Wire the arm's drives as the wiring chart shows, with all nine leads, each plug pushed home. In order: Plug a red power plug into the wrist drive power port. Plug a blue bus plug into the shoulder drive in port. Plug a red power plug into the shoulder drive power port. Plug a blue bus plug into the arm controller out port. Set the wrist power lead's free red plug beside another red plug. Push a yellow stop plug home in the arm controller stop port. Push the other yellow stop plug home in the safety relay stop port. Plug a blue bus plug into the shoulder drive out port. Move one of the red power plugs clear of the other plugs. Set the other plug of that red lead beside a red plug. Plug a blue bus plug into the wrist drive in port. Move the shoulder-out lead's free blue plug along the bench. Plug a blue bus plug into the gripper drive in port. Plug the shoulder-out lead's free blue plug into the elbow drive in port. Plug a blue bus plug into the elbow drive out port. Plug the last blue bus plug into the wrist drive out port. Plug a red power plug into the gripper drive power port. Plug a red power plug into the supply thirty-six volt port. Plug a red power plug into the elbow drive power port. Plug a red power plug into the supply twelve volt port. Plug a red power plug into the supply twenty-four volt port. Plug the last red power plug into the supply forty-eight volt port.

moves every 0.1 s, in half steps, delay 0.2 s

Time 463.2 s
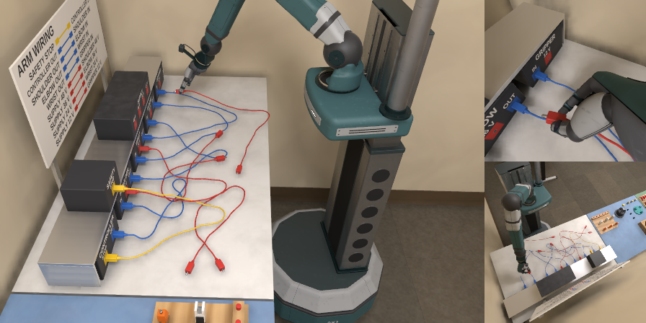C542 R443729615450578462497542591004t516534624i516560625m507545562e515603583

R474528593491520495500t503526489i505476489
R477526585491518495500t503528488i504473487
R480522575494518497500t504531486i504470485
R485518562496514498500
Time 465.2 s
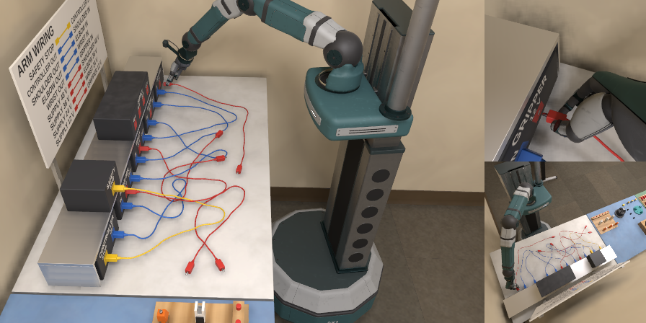C542 R426742648448579467509544590003t517535624i516560625m507545562e509634597

R498498500498504500500
R496498500494506499500
R494500501
R494500501
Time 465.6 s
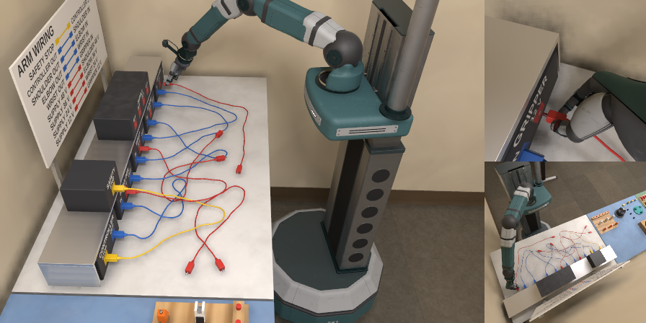C542 R426742648448578467510545589003t516535624i516560625m507545562e509634597

R494500501
R494500501
R492500501
R492498499
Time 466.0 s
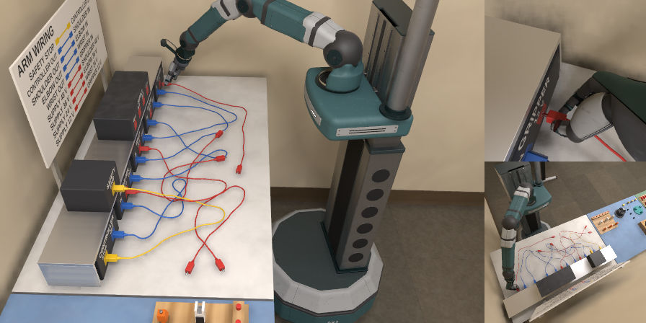C542 R424742648448578466511546588003t516535624i516560625m507545562e508636597

Rt501516494i503482493m500500501
Rt502519493i504479491
Rt502523492i504476490
Rt503526490i505473488
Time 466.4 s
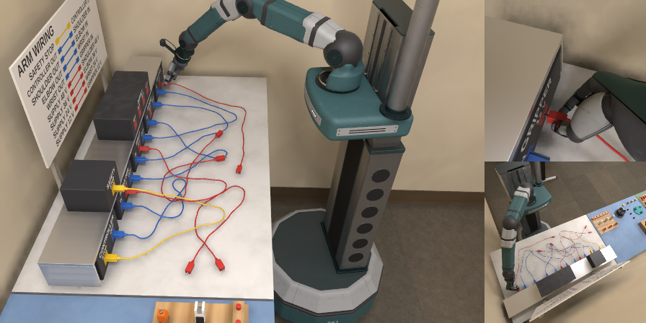C542 R424742648448578466511546588003t515535624i516560625m507545562e508637597

Rt503528488i504470486
Rt504528487i501468484
R498500498i504469484
Rt506529486
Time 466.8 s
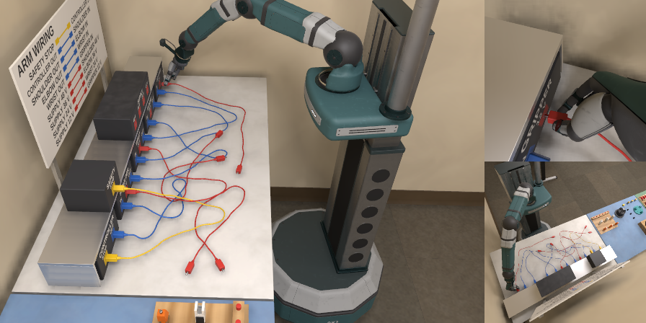C542 R424742648448578466511546588002t514536624i517560625m507545562e508637597

hold
hold
R494498497
R489498493
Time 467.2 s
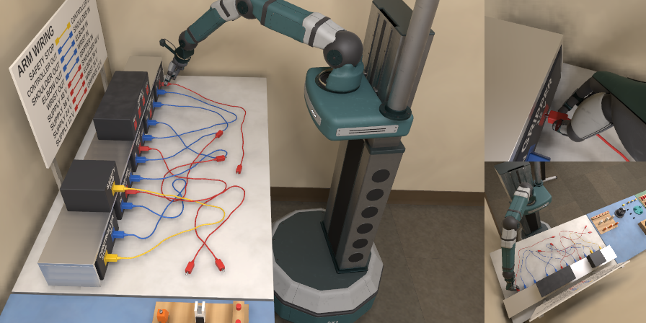C542 R424742648448578466511546588002t514536624i517560625m507545562e508637597

R485496492
R483496494
R479496494
R477498492
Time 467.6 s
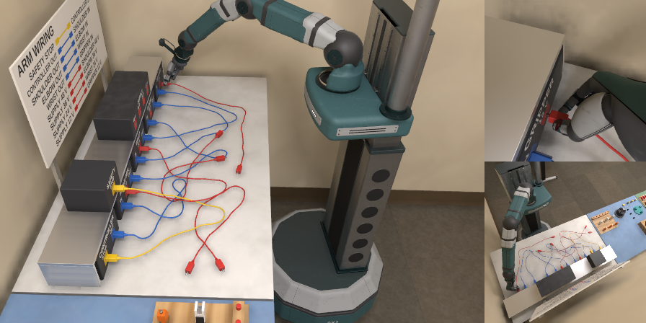C542 R423741648448578466511546588001t514537623i516561625m507545562e508637597

R475498493500498502500t507527487
R473500493t506529486i506469485
R473500493
hold
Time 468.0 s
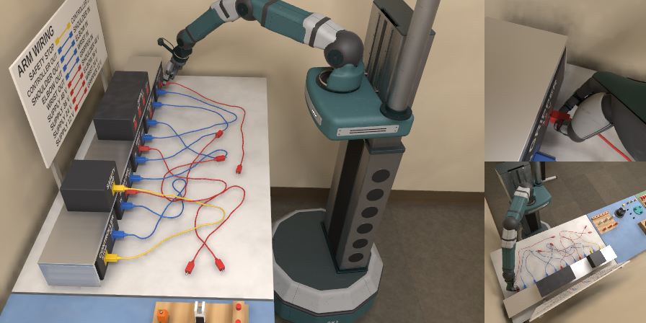C542 R422741648448578465511547588001t512538623i515562625m507545563e507638596

R481502492
R489502493
R493504495
R496504496500500500500
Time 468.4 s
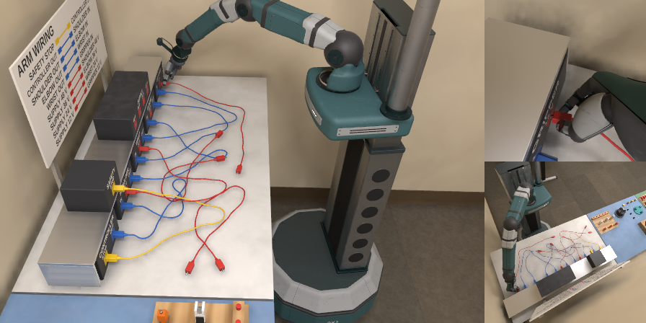C542 R421741648448578465511547588000t509539622i515563625m507545563e507639596

R496504496500500500500
R494504497
hold
hold
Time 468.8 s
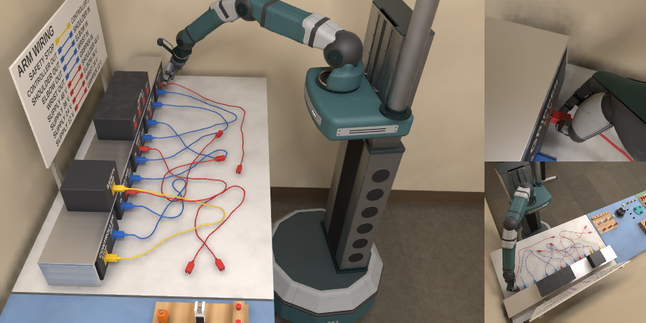C542 R422741648448578465511546588000t510539622i515562625m507545563e507638596

R493500493
R493498489
R489498491t507527487
R485498494
R481500494
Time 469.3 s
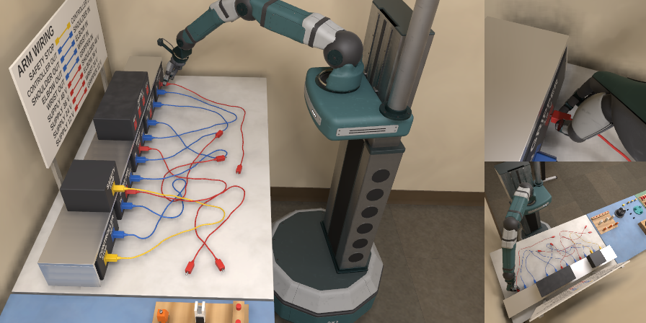C542 R422741647448578465511547588000t511539623i515562625m507545563e507638596

R479500494
hold
R481500490
hold
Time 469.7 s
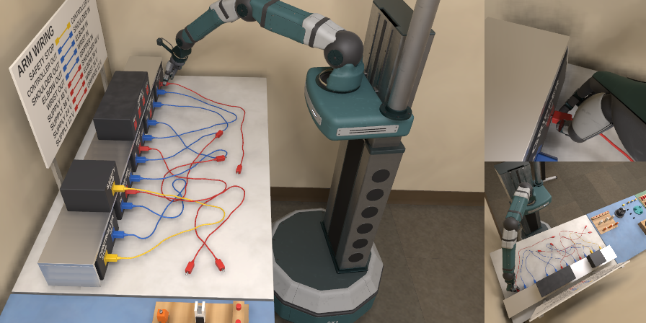C542 R421741648448578465512547587000t509539622i515563625m507545563e507639596

hold
R483502488t510528486i507465483
R482502486500498502500t511530485i508464481
R478502486i508463481
R481502490
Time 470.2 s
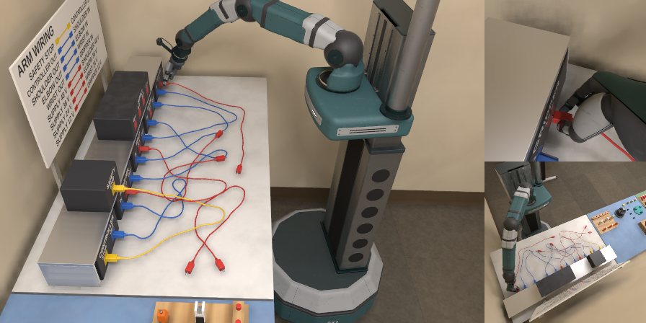C542 R421741648448578465512547587000t508540622i515563625m507545563e507639596

hold
hold
R487500495
R490502499502498502500
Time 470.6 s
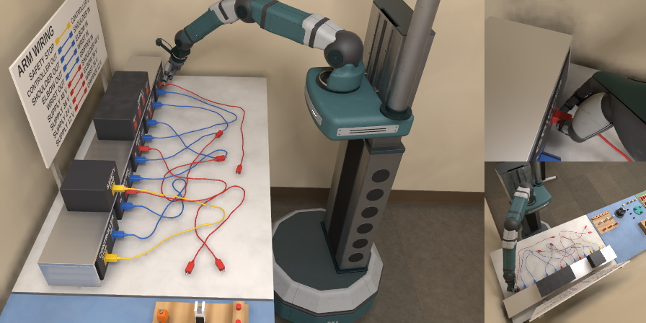C542 R420742647448578465512547587000t509540622i515563625m507545563e507640596

R492502501
R494502503
R494502503
hold
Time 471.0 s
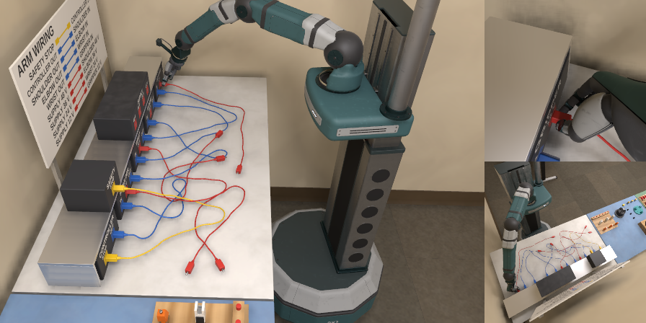C542 R420742648448578465511547588000t510539622i515562625m507545562e507640596

R494502503500500500500
hold
hold
R492502501t509533483i507466482
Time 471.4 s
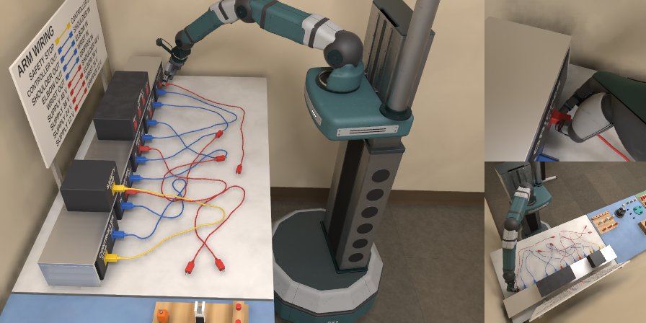C542 R420742648448578465512547588000t510538623i515561625m507545562e507640596

R498502500500500500500
hold
hold
hold
R500500500
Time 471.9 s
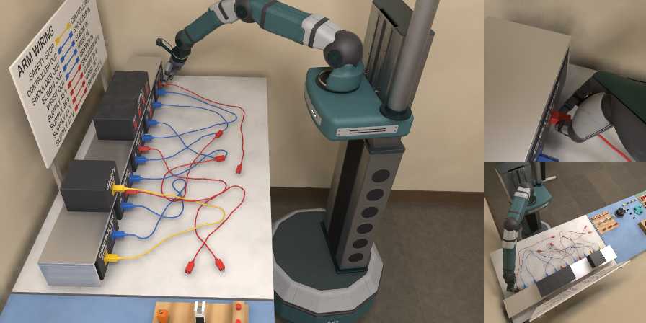C542 R421742648448578465512547588000t510538623i516561625m507545562e507640596

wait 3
Rt508530485i506469484
Rt503515495i502485495
Rt500499500i500501500
Rt500497500i500503500
Rt500496500i500504500
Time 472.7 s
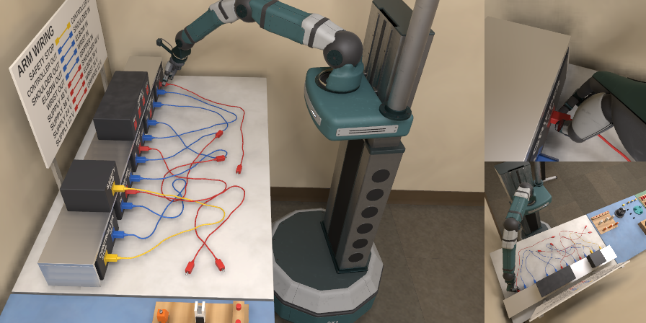C542 R421742648448578465512547588001t510538623i516561625m507545563e507639596

Rt502489501i500508500m500500502
Rt504488501m500498507
Rt504492501i499503500m499499508
Rm499499508
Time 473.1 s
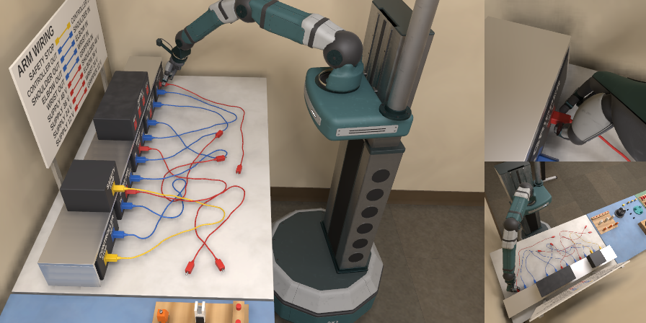C542 R421742648448578465512547588009t510532623i516566625m507545563e507640596

Rt502500500i500499500m500500505
Rm500500502
R518494500m500500502
R544484497500504502500
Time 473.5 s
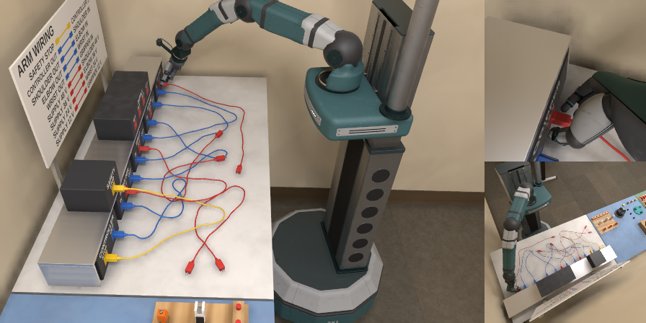C542 R421742648448578465512547588018t514524624i515570625m506543572e507640596

R568466493502504502500
R579448485506500501500
R586450477511494505500
R593464466517490506500
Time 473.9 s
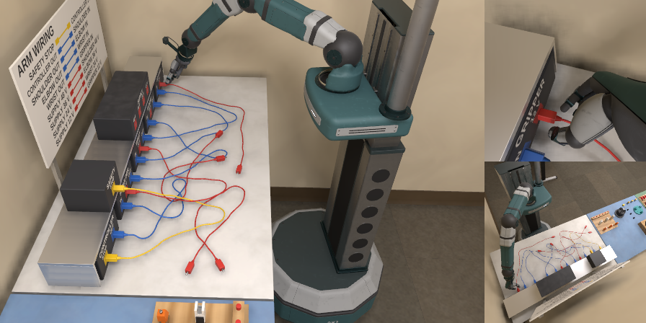C542 R429738648446578467513546588017t515525624i515570626m506543574e510629597

R598474459519488506500
R598476457521488506500
R594478460521488506500
R586482460521490504500
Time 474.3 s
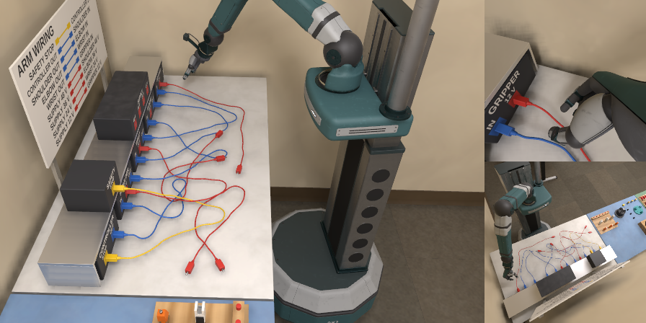C542 R448730642444579473506536593017t515525624i515570626m506543574e519609594

R575486466516492502500
R559488471514494502500
R536492482510496501500
hold
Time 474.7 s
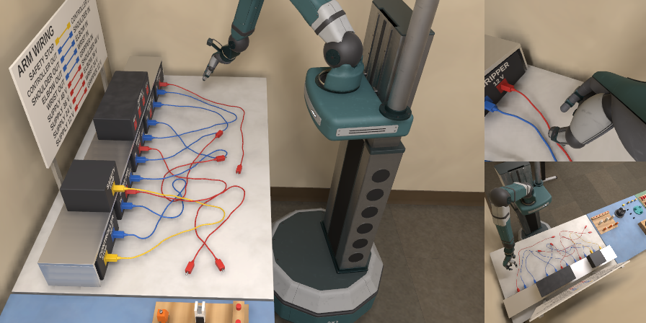C542 R467725634443580481498522598017t515525624i515570626m506543574e527598592

hold
hold
hold
B500500501
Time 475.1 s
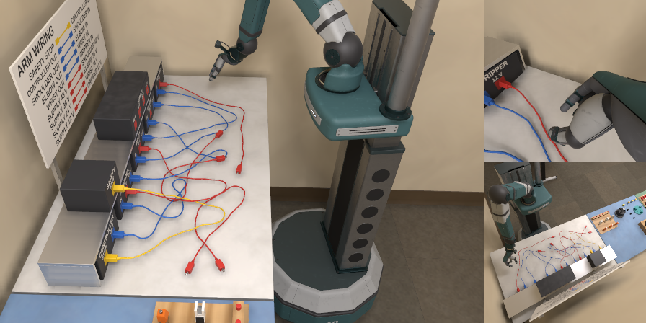C542 R472724632443580483496518598017t515525624i515570626m506543574e528596592

R500500500 B499500508
B497500519
R500500498500500500500 B496500532
B494500544
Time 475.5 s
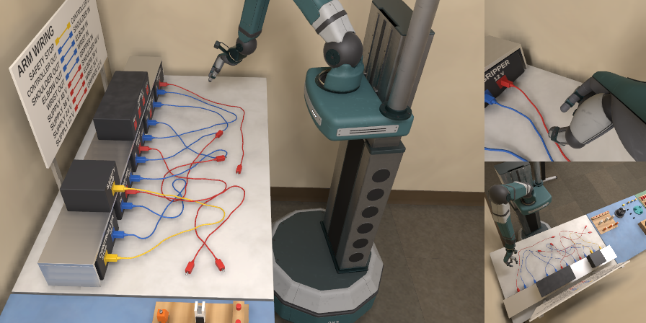C542 R471725631443580482494518598017t515525624i515570626m506543574e528596591

R500500498 B493500554
B491499563
R500498498 B490499570
B489499575
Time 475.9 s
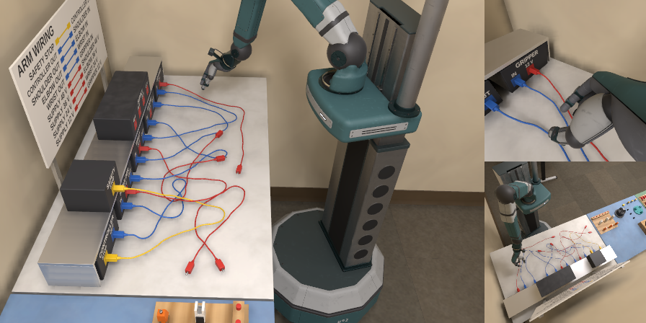C542 R463725614446580475481518597017t515525624i515570626m506543574e526596584

B489499579
B489499581
B489499581
B489499579
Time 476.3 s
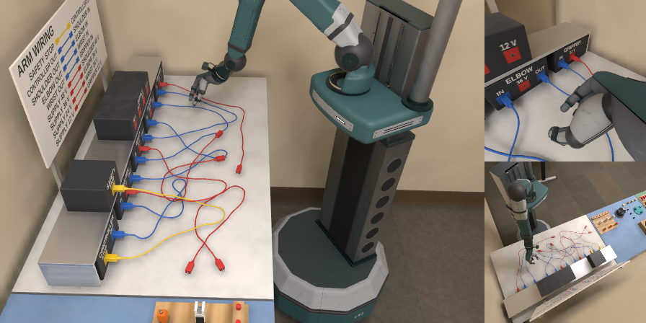C542 R457724585453580463460518590017t515525624i515570626m506543574e524596570

B489499574
B490499568
B491499560
B493500551
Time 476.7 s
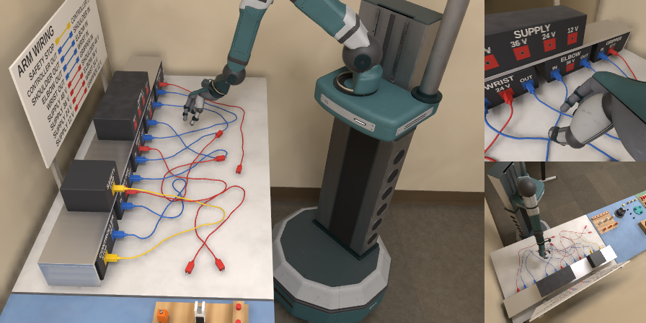C542 R456724556462580454441518579017t515525624i515570626m506543574e525596555

R500500500 B494500540
R499500502 B496500528
B498500515
R499500502
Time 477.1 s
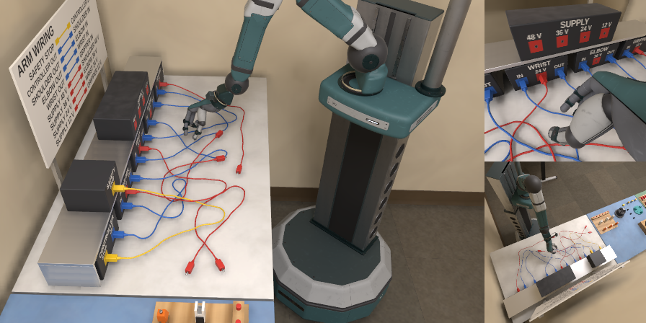C542 R459724537469580449431518570017t515525624i515570626m506543574e528596546

hold
hold
hold
hold
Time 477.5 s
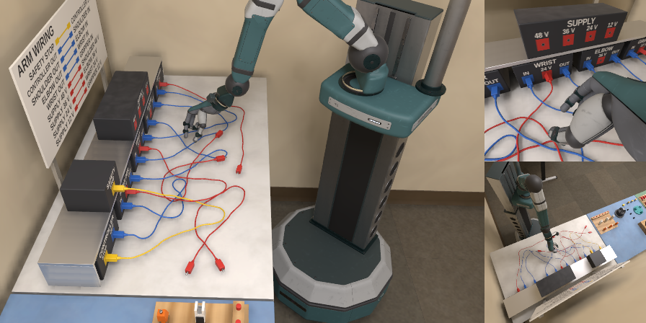C542 R460724536470580449430518569017t515525624i515570626m506543574e529596544

R528512509504498505500
R558524519507496510500
R577532527512496514500
R580536527512496514500
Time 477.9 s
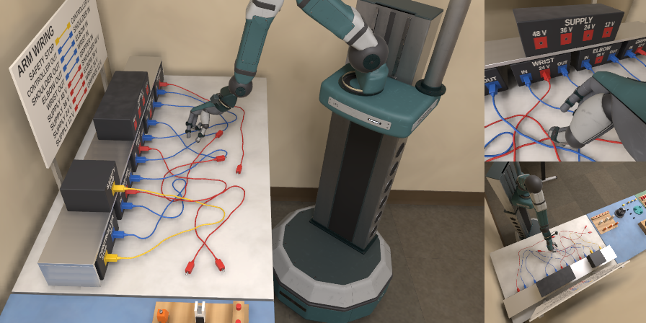C542 R463726537468581450429515569017t515525624i515570626m506543574e528597545

R570532523512496511500
R555524516510498510500
R533514510
R510506503502500501500
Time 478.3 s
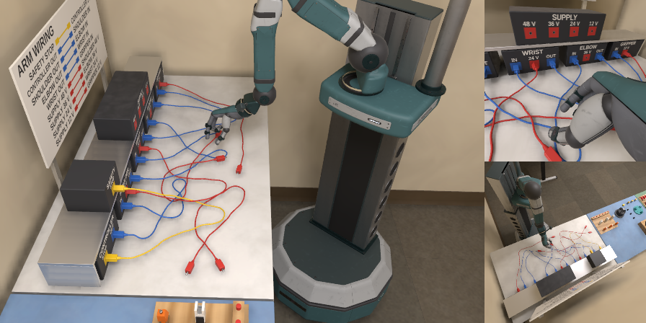C542 R478732543462581456426502567017t515525624i515570626m506543574e524602548

hold
hold
R505518484500496500500t500499501
R508538469499492502500t501507499i501491498m500500499
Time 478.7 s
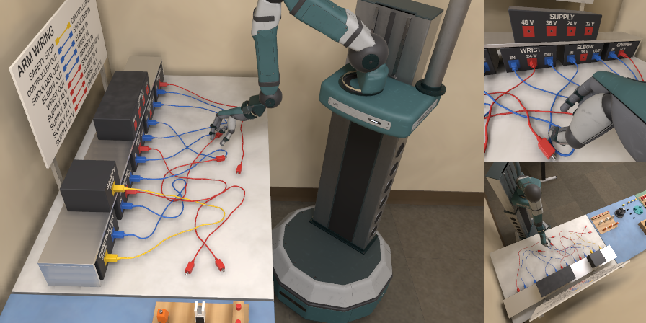C542 R481734544461581457426500567017t515525624i515570626m506543574e522605549

R507550468499492502500t500502500i499497500m500500501
R505552474499494502500t501512497i501489497m500500499
R504544485t500499500i500501500m500500501
R502534494500498500500i500503501
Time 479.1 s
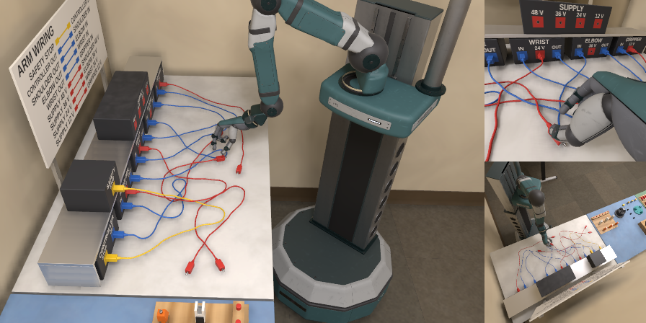C542 R482742538462581455423500564011t515528624i515565625m506543574e518612547

R500518500
Rt499496501
Rt500498501
hold
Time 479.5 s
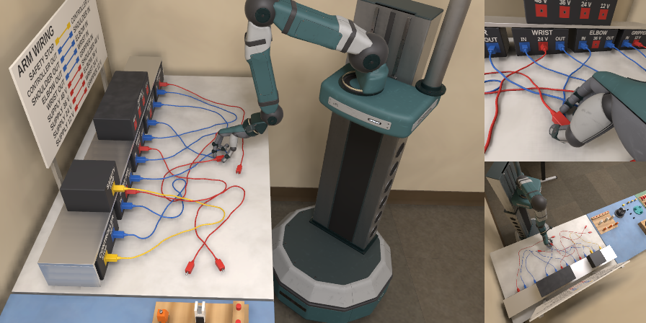C542 R483748537463581454422500563012t515528624i516567626m506543574e514620545

Rt500505500i500494500
Rt500506500
Rt500506500i500494500
Rt500502500i500493500
Rt500502499i500496499
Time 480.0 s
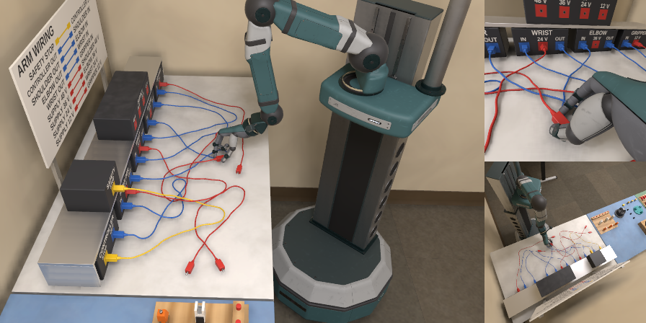C542 R483748537463581454422500563008t515530625i516563626m506543574e514620545

Rt500503499i500495498m500500498
Rt500507499i501494498m500500497
hold
Rm500500497
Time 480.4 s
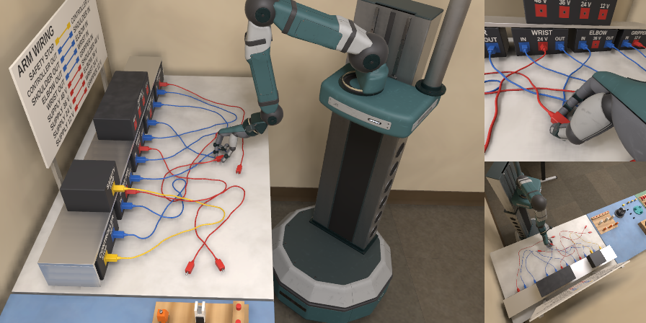C542 R483748537463581454422500563007t515530624i516560625m506543574e514620545

Rm500500497
hold
hold
R500500497501498498500
R497500490513486490500
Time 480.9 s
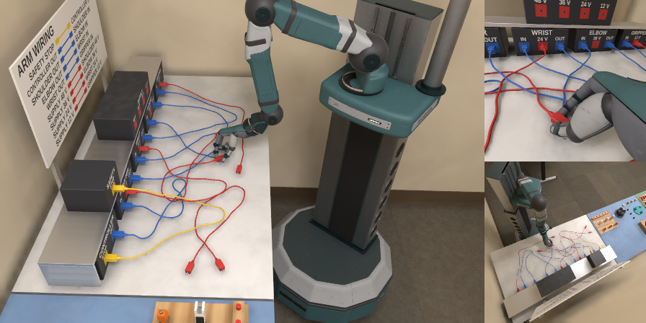C542 R483748537463581454422500563006t515531625i516560626m506543569e514620545

R494498485526472482500
R493496482530464480500
R493496480530462483500
R494496478531460486500
